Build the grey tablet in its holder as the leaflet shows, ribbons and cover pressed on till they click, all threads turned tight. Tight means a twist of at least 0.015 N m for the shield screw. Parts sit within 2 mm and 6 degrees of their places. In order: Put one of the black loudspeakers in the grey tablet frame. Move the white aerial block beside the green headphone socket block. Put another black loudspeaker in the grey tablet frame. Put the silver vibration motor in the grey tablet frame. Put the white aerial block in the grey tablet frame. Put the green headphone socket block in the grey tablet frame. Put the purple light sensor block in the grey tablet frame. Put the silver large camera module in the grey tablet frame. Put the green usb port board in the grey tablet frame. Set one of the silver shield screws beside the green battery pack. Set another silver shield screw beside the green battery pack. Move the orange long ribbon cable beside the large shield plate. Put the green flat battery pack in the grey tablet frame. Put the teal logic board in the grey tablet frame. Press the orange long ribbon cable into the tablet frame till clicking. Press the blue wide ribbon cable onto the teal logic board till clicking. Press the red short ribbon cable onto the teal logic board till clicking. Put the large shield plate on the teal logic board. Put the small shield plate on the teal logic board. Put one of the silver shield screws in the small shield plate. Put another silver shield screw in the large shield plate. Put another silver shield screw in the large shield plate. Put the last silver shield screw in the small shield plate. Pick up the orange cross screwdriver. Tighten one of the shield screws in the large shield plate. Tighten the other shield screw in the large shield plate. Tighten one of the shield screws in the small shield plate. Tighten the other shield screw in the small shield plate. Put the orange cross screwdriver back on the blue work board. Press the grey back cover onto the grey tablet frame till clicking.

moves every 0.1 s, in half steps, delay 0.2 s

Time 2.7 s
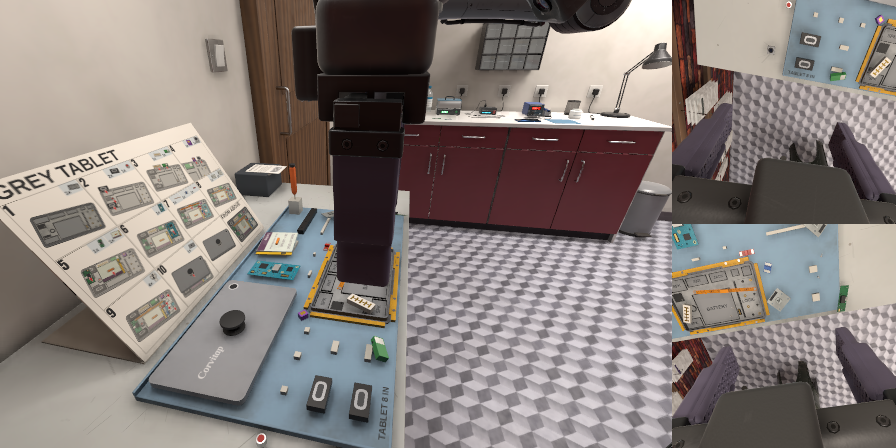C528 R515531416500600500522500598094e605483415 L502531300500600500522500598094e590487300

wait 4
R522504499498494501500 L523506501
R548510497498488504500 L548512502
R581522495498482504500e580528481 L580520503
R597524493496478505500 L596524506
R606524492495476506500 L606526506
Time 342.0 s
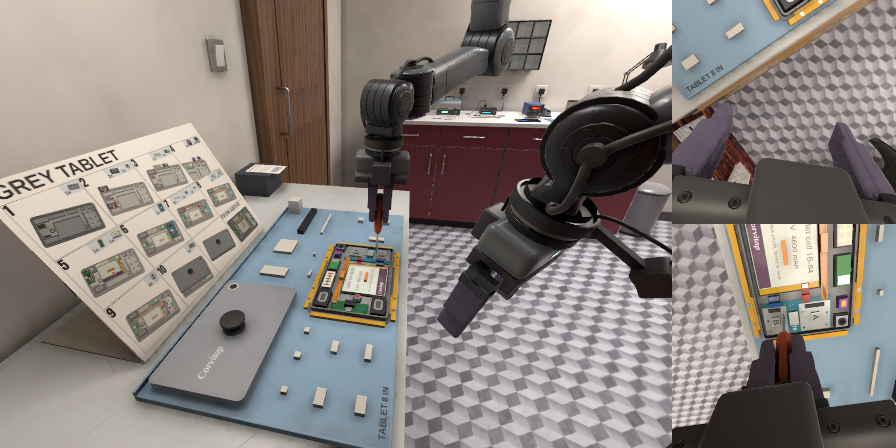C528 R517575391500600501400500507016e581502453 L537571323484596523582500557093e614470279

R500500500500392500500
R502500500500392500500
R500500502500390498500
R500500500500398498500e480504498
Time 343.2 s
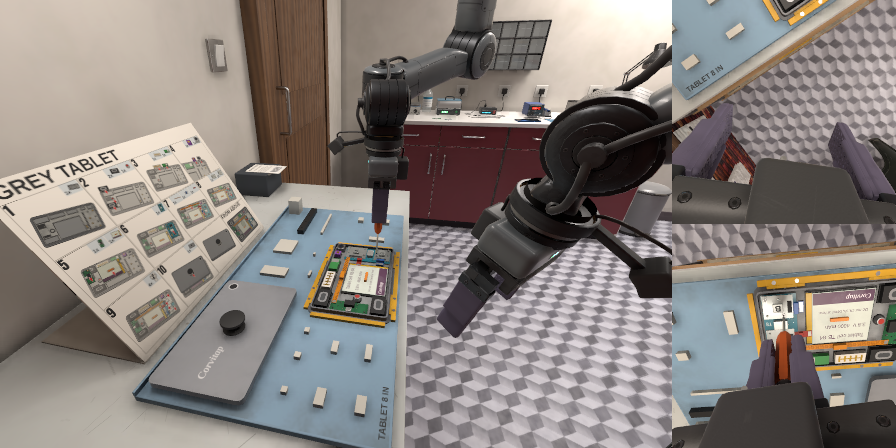C528 R517576391500600500486500401016e572503454 L537571323484596523582500557093e614470279

R500504500500566500500
R500504500500586500500
R502504500500594500500
R502504500498594500500
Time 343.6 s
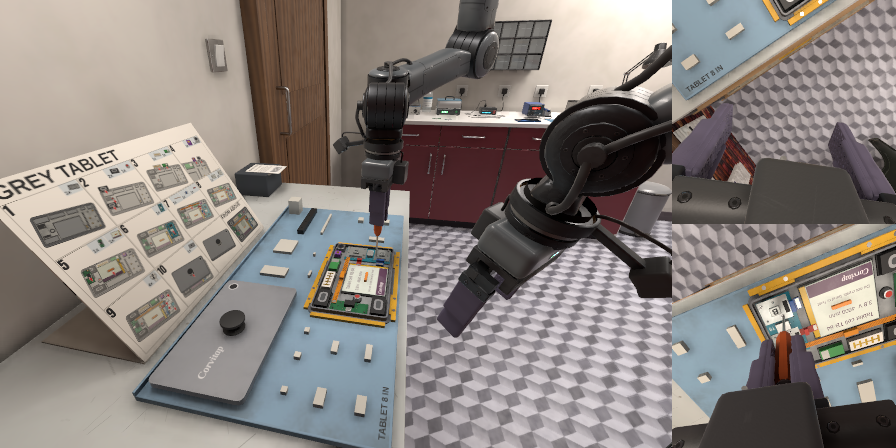C528 R517577391500600500453500412016e574502454 L537571323484596523582500557093e614470279

R502504500498596500500
R502504498500596500500
R502504498500594500500
R500504498498596500500
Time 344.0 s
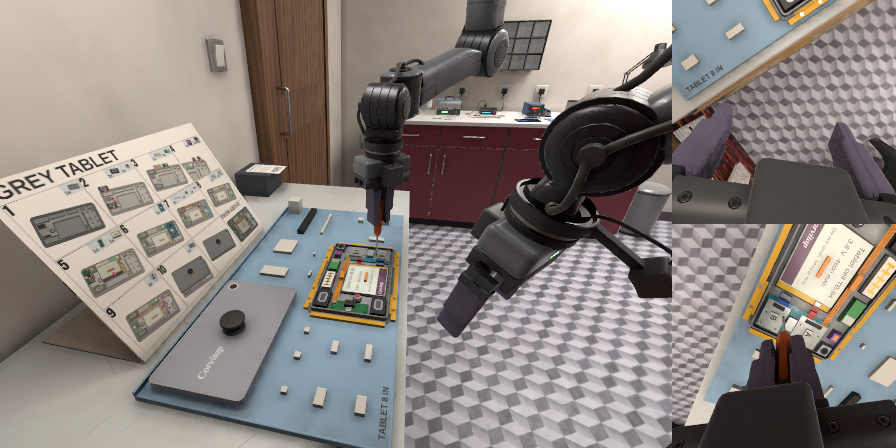C528 R517577392500600500406500465016e579502453 L537571323484596523582500557093e614470279

R500502498498596500500
R502502498500596500500
R502502498500594500500
R500502500500594500500
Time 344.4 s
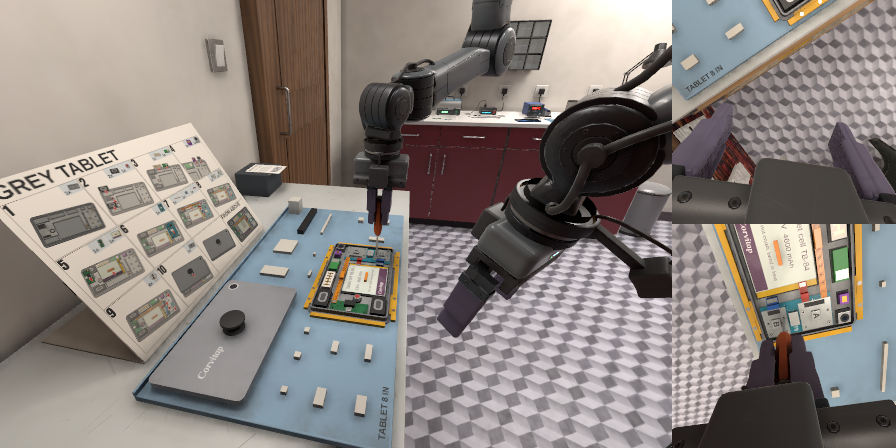C528 R517577391500600500406500535016e582502451 L537571323484596523582500557093e614470279

R500502500498594500500
R500500500500594500500
R500500500500594500500
R500500498498594500500e509502463
